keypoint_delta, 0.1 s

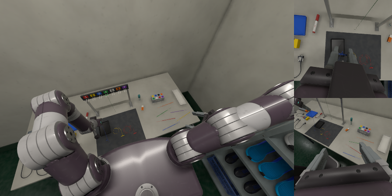R 279 643 281, -65 59 48, 55 -6 83, 94. L -375 792 338, -13 83 54, 98 1 22, 29. Camera 1830, 0 82 57, 100 0 0

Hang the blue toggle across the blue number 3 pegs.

R500500500500500499500500499 L509473545486496506498496505
